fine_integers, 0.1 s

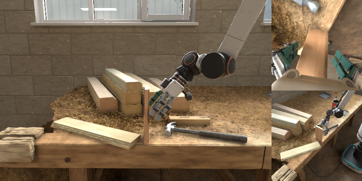R 553 -445 924, 63 0 -78, 0 100 0, 120. Camera 613 298 1167, 1 -98 -20, -100 -1 0
55315,-44534,92365,23,24578,-15,11982

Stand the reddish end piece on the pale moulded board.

55798,-44497,91792,14,24577,-14,11987
